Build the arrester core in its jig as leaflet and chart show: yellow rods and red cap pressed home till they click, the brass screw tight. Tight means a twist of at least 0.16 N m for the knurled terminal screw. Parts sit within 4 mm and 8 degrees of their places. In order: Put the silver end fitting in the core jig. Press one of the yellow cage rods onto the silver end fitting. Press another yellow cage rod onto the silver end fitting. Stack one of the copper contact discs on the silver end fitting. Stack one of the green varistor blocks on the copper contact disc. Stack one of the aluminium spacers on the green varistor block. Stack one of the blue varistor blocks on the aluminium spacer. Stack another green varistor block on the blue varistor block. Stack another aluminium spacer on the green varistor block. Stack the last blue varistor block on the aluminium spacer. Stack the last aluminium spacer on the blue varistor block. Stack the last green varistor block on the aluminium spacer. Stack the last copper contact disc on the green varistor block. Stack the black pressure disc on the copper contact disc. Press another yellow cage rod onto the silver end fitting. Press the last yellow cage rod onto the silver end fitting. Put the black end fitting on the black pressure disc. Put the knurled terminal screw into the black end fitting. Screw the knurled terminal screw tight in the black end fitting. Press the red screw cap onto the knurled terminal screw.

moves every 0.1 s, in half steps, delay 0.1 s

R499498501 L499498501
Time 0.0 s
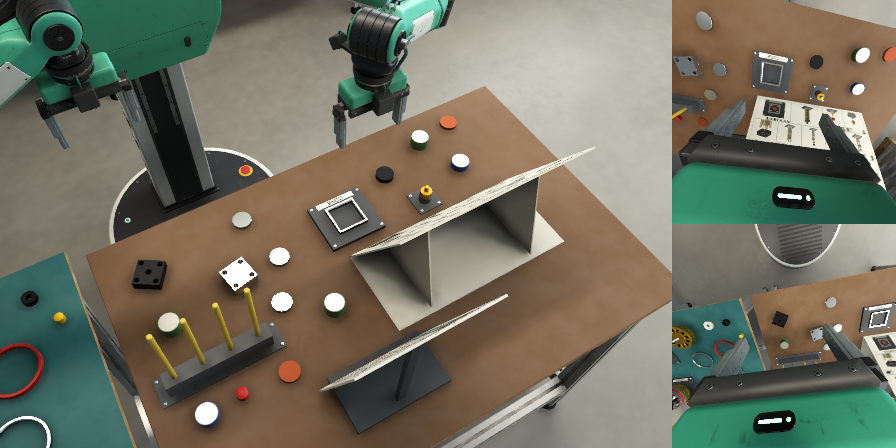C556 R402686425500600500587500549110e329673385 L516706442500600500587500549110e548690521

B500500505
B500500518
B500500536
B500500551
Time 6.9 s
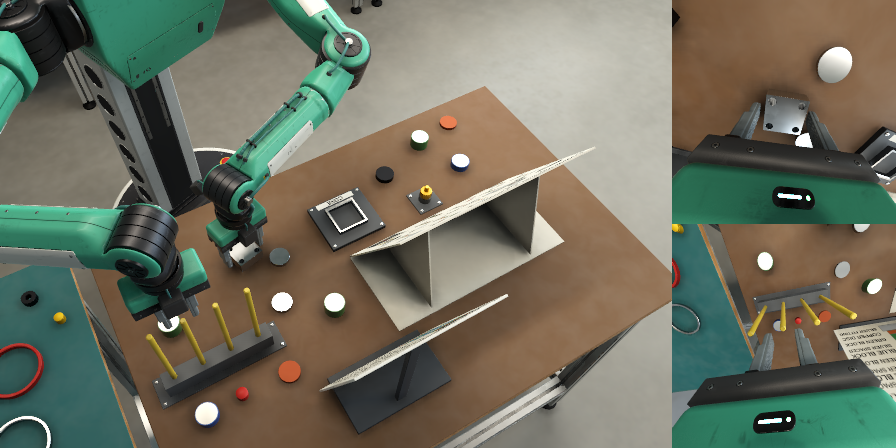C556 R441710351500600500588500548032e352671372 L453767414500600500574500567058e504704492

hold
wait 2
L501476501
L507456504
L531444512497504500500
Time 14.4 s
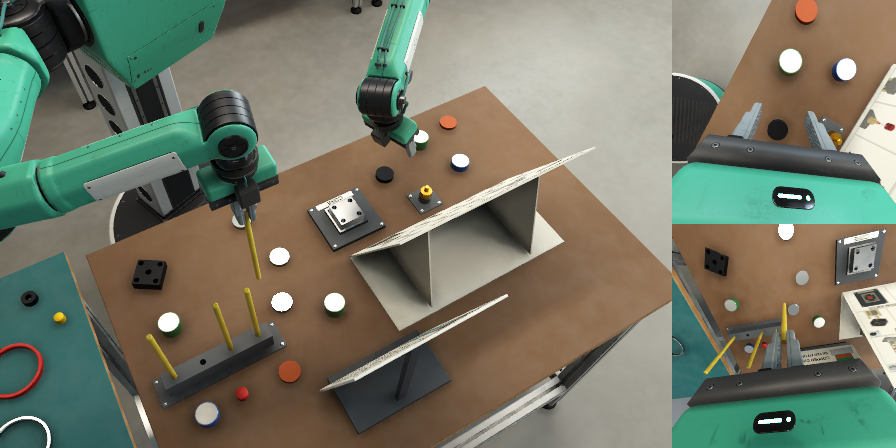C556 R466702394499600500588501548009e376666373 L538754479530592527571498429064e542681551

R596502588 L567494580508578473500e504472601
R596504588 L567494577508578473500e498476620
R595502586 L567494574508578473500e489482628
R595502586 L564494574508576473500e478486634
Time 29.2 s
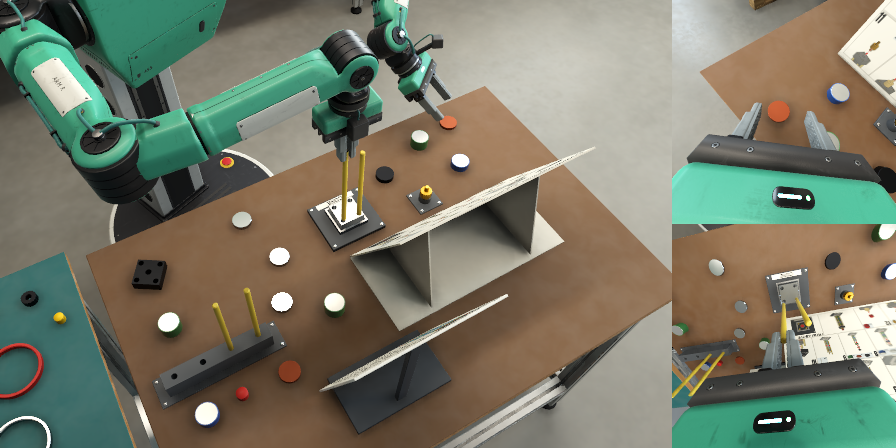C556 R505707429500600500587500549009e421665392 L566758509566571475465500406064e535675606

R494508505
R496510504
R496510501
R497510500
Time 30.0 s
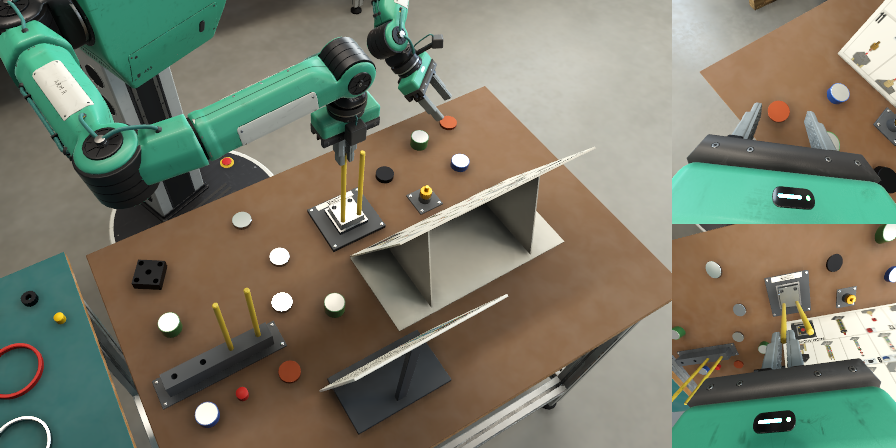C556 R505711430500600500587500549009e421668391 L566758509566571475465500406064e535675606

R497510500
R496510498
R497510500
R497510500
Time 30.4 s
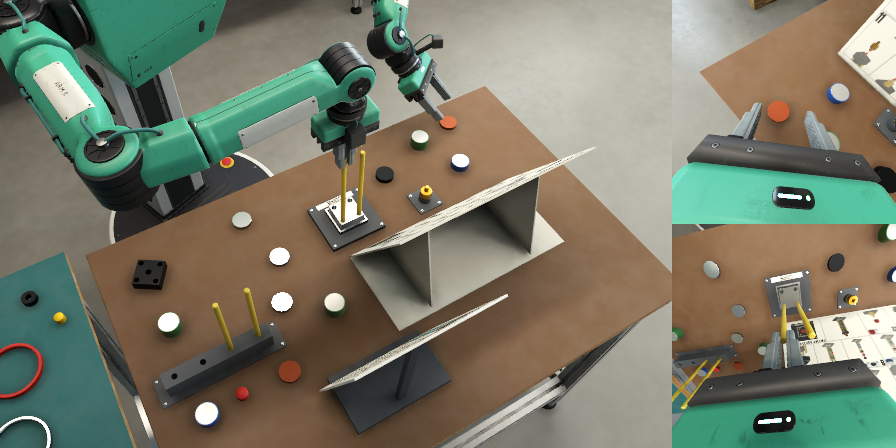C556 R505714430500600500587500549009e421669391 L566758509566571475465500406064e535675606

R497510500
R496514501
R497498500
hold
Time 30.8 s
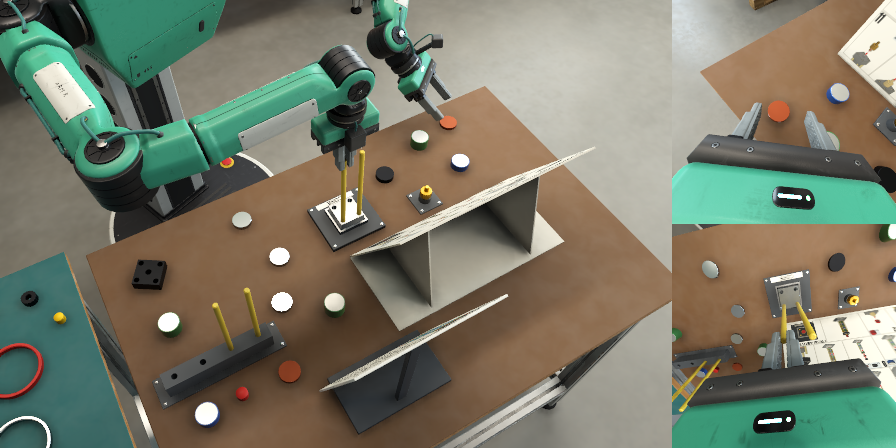C556 R505715430500600500587500549009e421670391 L566758510566571475465500406064e535675606

hold
R496498501
hold
hold
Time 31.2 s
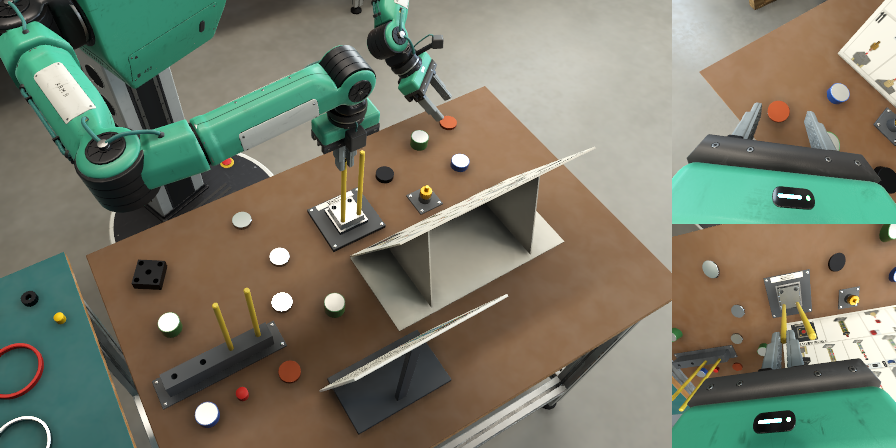C556 R505715430500600500587500549009e421670391 L566758509566571475465500406064e535676606

R497498500500498500517
hold
hold
hold
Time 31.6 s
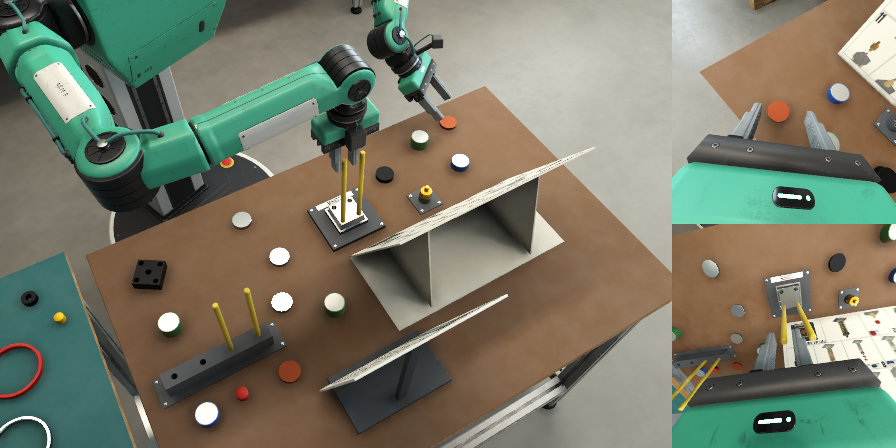C556 R505715430500600500587500550026e421670391 L566758509566571475465500406064e535675606

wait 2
L504516502
L513534502
L516544502
L516540499
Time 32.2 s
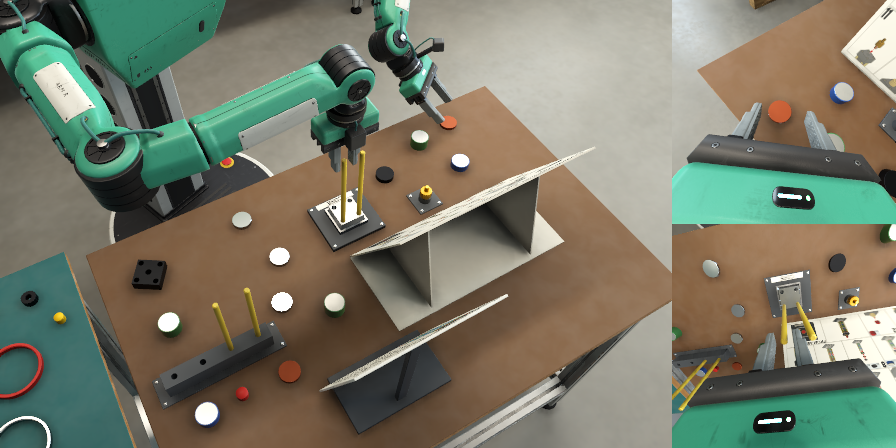C556 R505715430500600500587500550026e421670391 L567761510566571475465500406064e536677605

L511534498
L509526497
L504514499
L501504499
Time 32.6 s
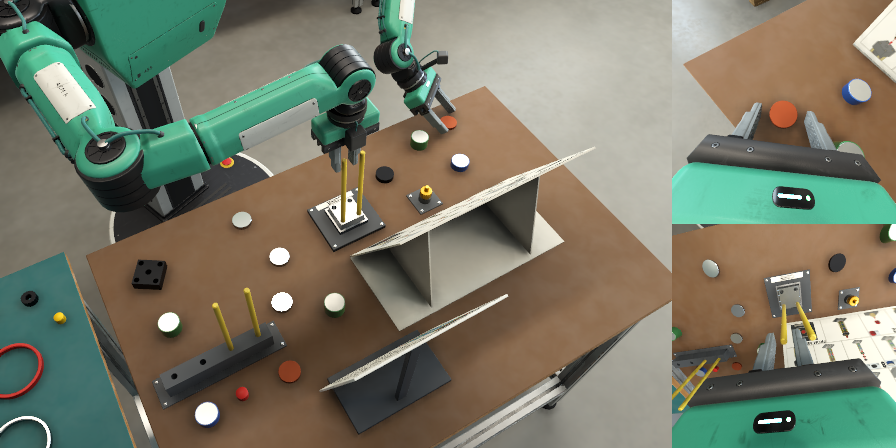C556 R505715430500600500587500550026e421670391 L571769509566571475465500406064e537680602

R497500500
hold
hold
L501500499
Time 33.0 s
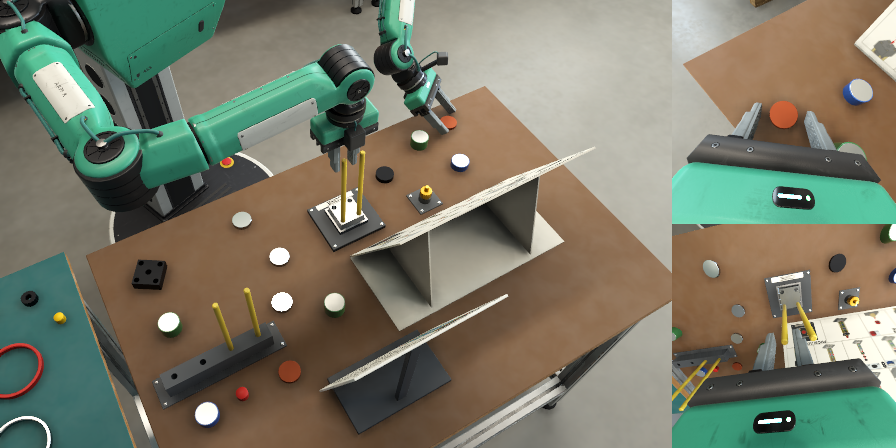C556 R505715430500600500587500550026e421670391 L571769509567571476466500406064e537680601

L501498499500502500460
L500496500500502500460
L500496500500500500468
hold
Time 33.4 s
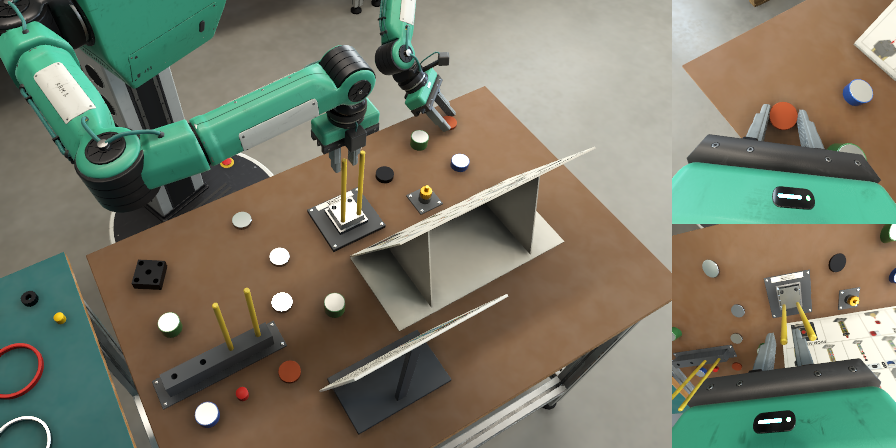C556 R505715430500600500587500550026e421670391 L571769509566571475465500406041e537680601

hold
hold
R497474500 L496476498
R494454497501502499505 L490454495499502499500
R478454488506512500500 L471442478499508499500e501476499
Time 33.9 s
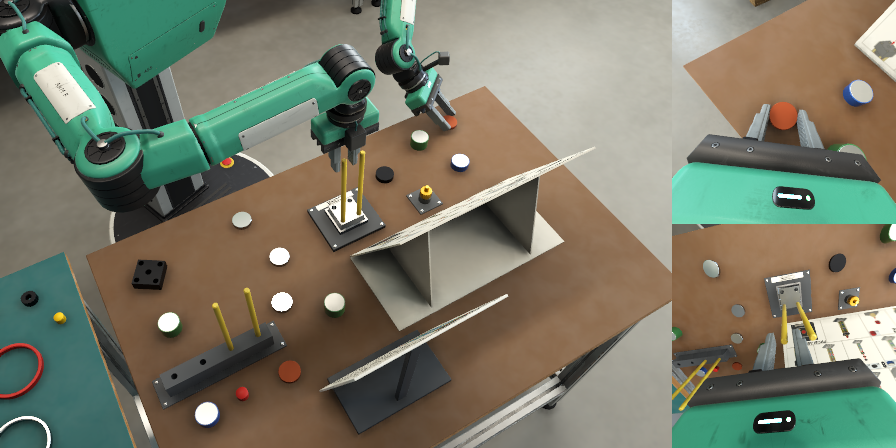C556 R505713430500600500587500550026e421669391 L571768509566571476465500406040e537679602

R454476475510524502508 L448448456500514500500
R429508457518536502500 L423462430500522500500
R410536445524546502509 L408480417500526500500
R397550440525554504500 L401490412500528500500
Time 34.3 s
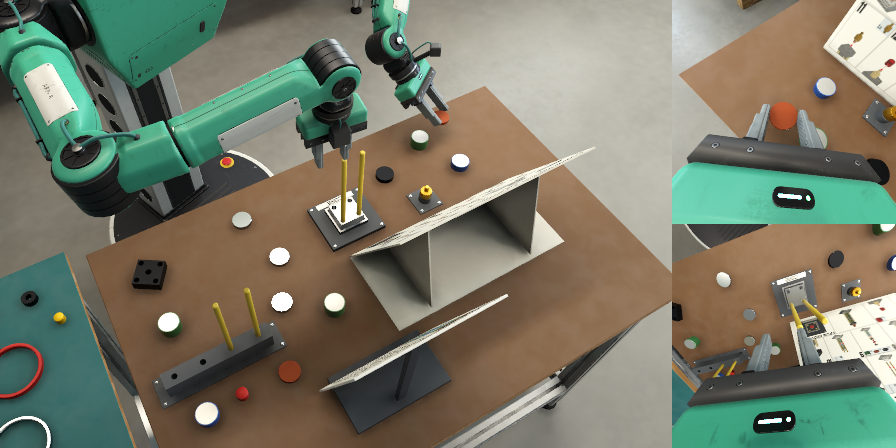C556 R497708426500600507593497536039e412669385 L561758501564571469456500410040e538675600

R394550440525556504509 L398492412500528500500e522502419
R393552439527558502500 L396490413500530500500e520500413
R394552437527558502506 L396490413500530500500e517502410
R394552435528556501500 L395492412500530500500e511508401
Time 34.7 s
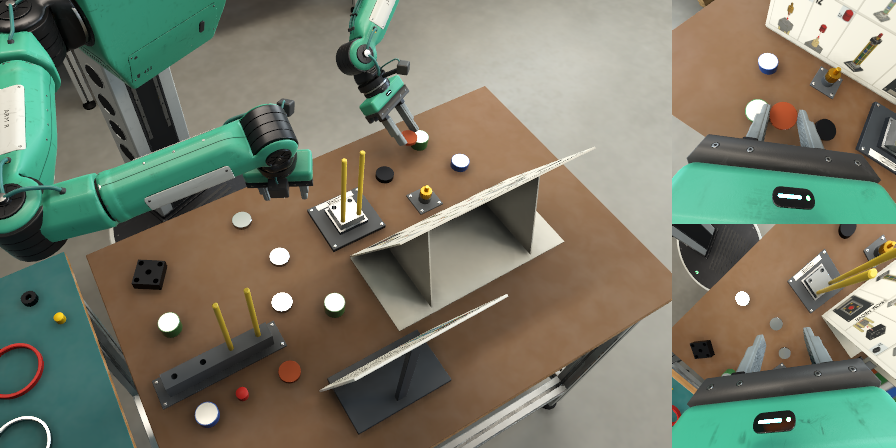C556 R476719413506597524600495496057e384679374 L541756483556571457439500421040e542676584

R399550436527556499500 L398492412500530500500e509504401
R400552435524556491500 L398494415500530500500e502506397
R402552433522556485500 L399496416499528501500e496508397
R403550432519556482500 L406496424499526501500
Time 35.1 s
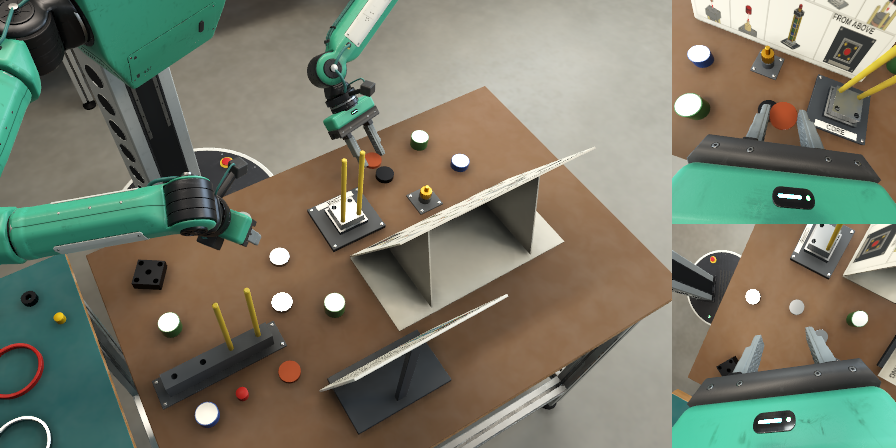C556 R454731399521590537589498455063e350686373 L519755465546571446423501436040e543677563

R404548431519558482504 L418498434500524500500
R404548431519558482500 L445500450500518500500
R406548432519556482500 L470502462497510500500
R415544439517550484500 L492502474497504500500
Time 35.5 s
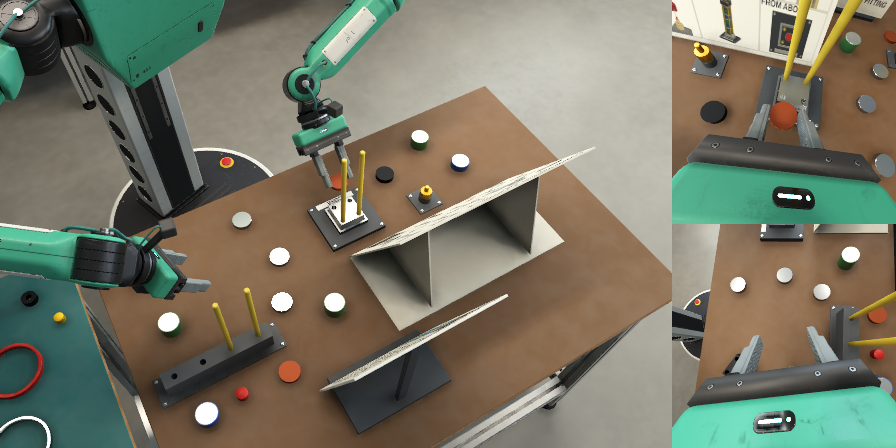C556 R434741385548580535563496422067e317684383 L502755450536571440414501449040e541679546

R427538445515544486500 L502504479500502500500
R452534463509530492500 L510504482
R471532478504516496503 L512504483
R489530494501506499500 L506502492
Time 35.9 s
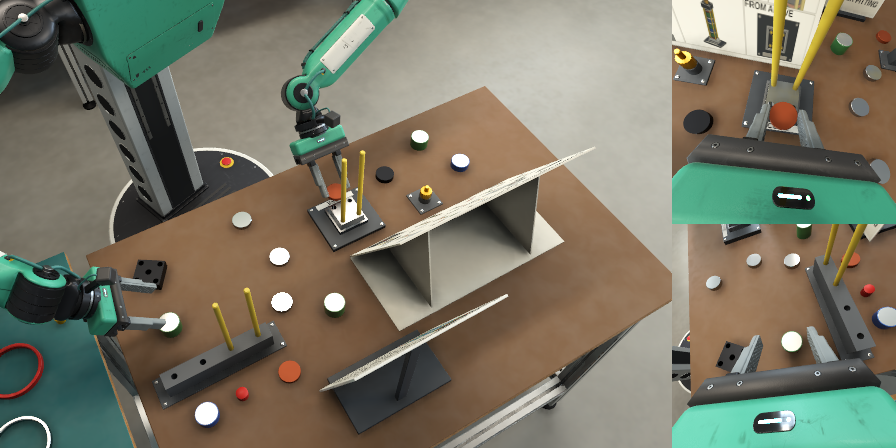C556 R418750373565571525536500407067e302678392 L502756445535571439413501451040e540679542

R494526500 L501500499
R498514504
R498504504499500499503
R500498503499500499494
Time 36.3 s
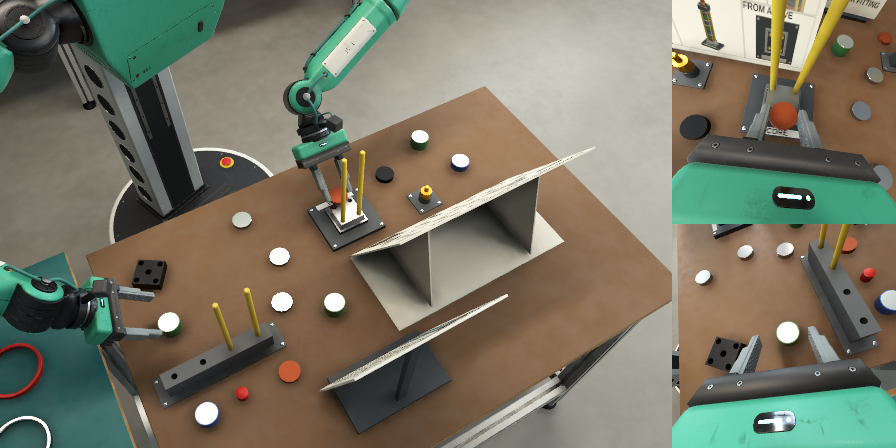C556 R417756372567571524533500406070e302678392 L503757443535571439413501451040e540680541

R500498503500500500500
hold
hold
hold
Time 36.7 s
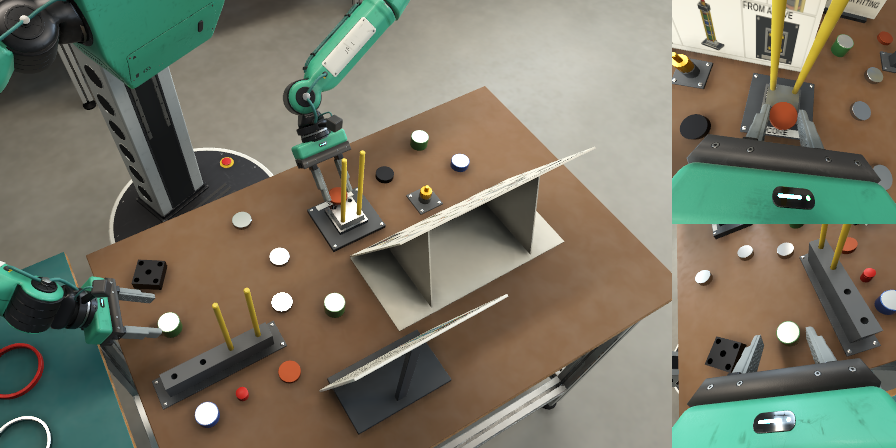C556 R417756372567571524533500406064e302678392 L503757444535571439413500451040e540680541

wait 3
R503496506 L501498504
hold
L501500504
R501498501
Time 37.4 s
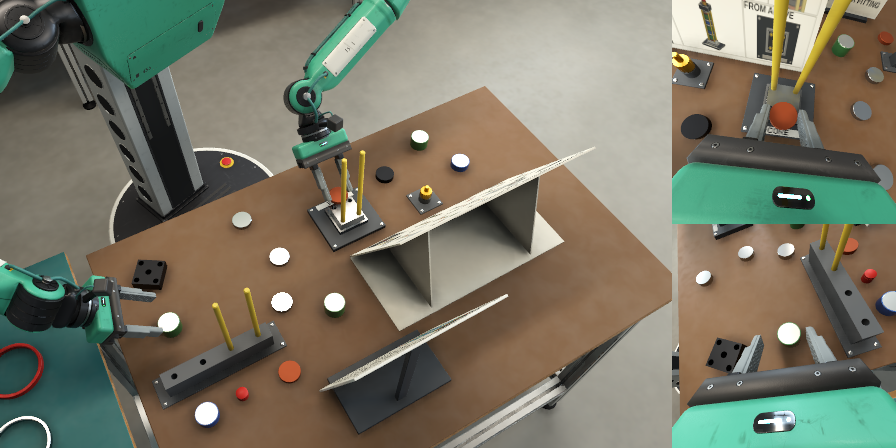C556 R417756373567571524533500406064e302678392 L503757444535571439413500451040e540680541

L500498503
hold
L503498497
L509500489
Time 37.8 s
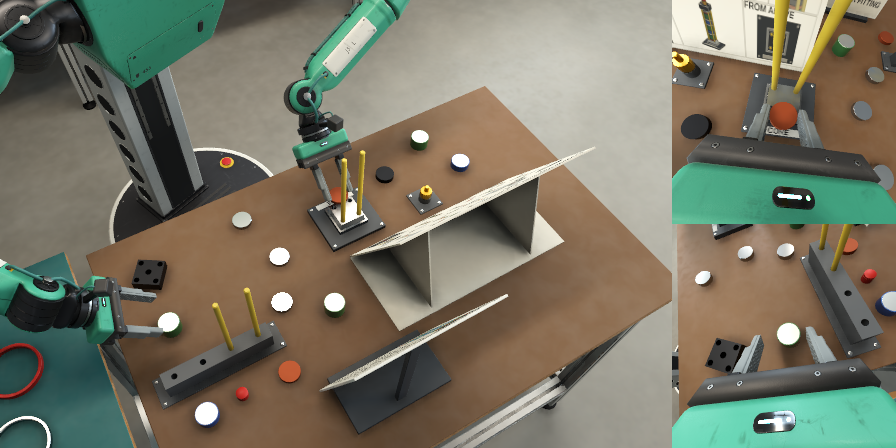C556 R417756373567571524533500406064e302679391 L503757444535571439413501451040e540680541

L512502481
L515504478
L515504481
L512504486
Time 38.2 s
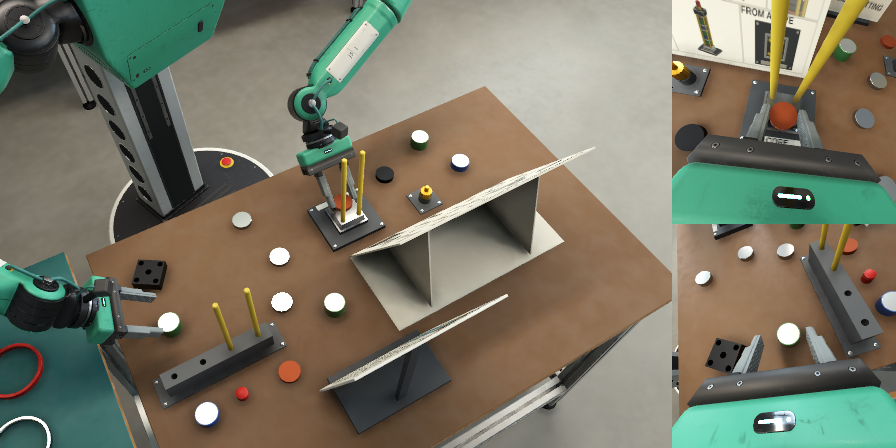C556 R417756373567571524533500406064e302679391 L506758439535571439413500451040e540680539

L507502490
L504502496
L501504499
L499508501500500500516
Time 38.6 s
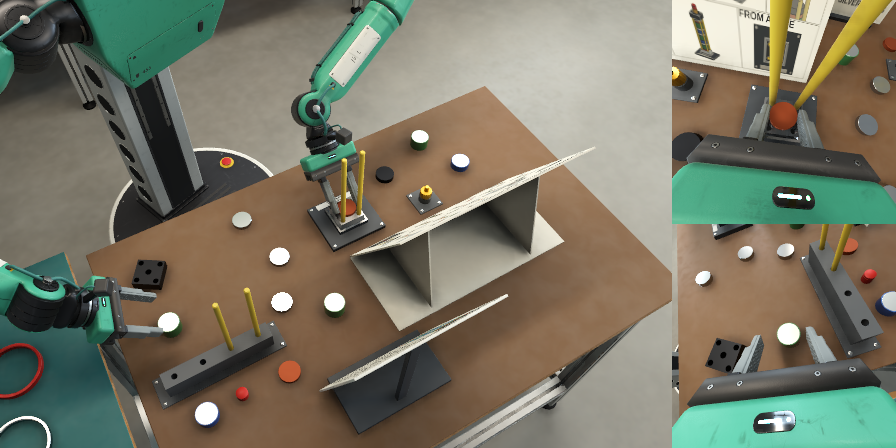C556 R417756373567571524533500406064e302679391 L507759437535571439413501451040e539680538

L500506503
hold
hold
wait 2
R510510502
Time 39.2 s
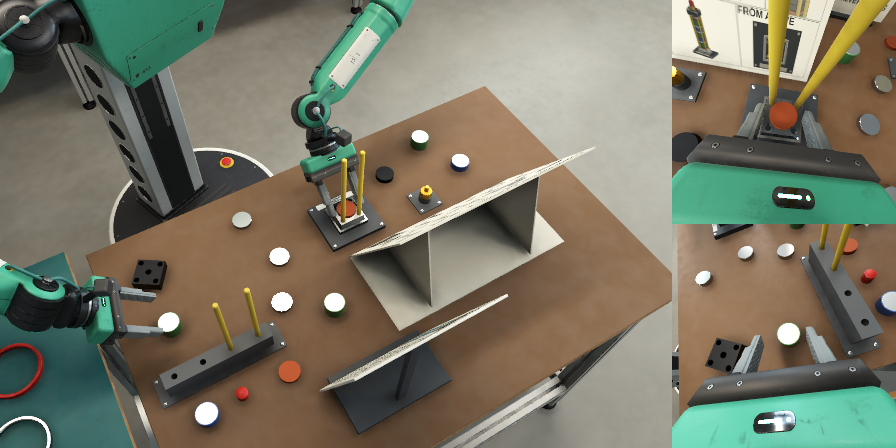C556 R417756373567571524533500406064e302679391 L507760437535571439413501451056e539681538

R520522501
R518532502
R511536503
R507536504
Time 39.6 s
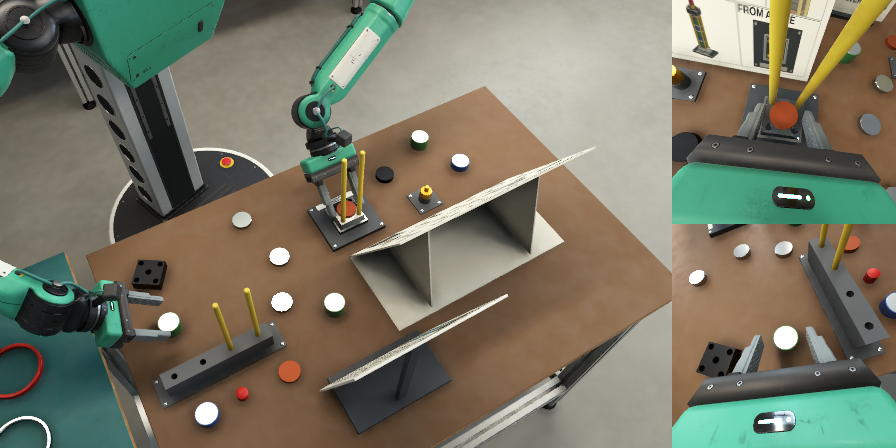C556 R420760372567570524533500406064e305681389 L507761437535571439413501451057e539681538

R505530506
R504518504
hold
hold
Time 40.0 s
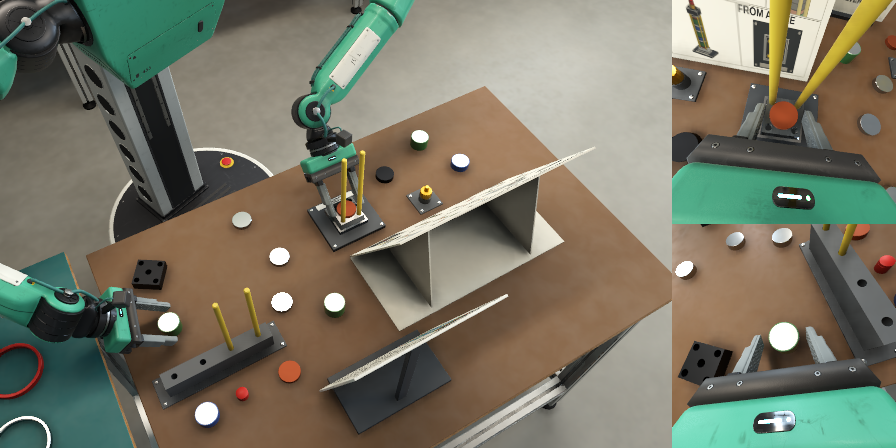C556 R421767373567570524533500406064e308685388 L507760437535571439413501451057e539681538

hold
R500496503499500501460
R500496503499500501460
R500498503500500500467
hold
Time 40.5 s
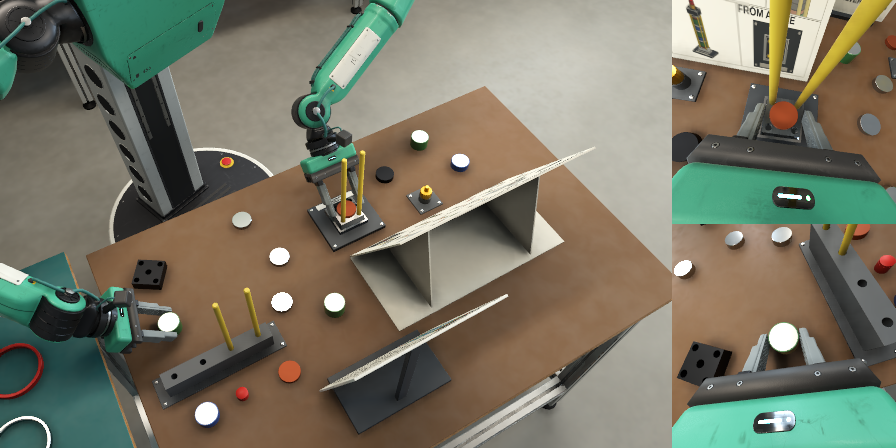C556 R422766373566571523533500406042e308684388 L507760437535571439413501451057e539681538

hold
hold
R500476503 L488490519
R505456506 L479476539
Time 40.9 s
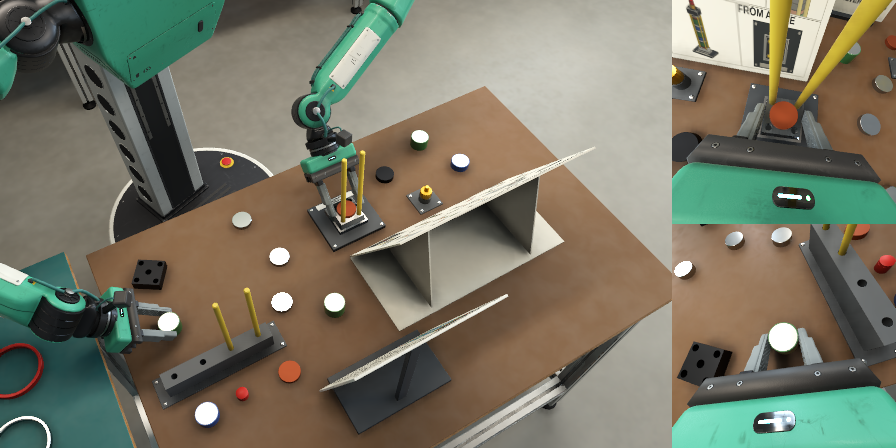C556 R422766373566571524533500406041e308685388 L507760437535571439413501451057e539681538

R528442523499506499500 L486458552503502503500
R552444544499510499500 L504446554507504504506
R577460562500514500500e537510478 L538436541517508506500
R594478571500518500500e556522469 L570430525524512511500
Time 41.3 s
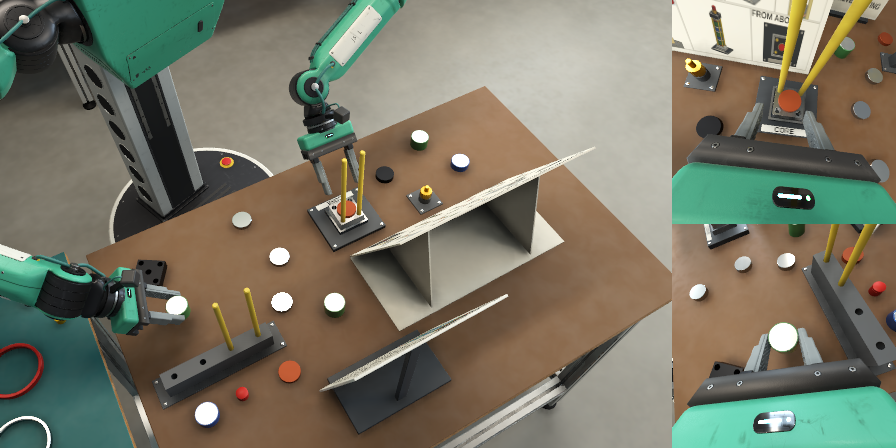C556 R429756378568571520529500404041e307683388 L506752447532574441412501453063e541675545

R601488578500520500500 L589422515526512514500
R602490582501520499500 L594416516528512515500
R601488581501520499500 L587418517528512512500
R601490581500522500500 L580424515525512512500
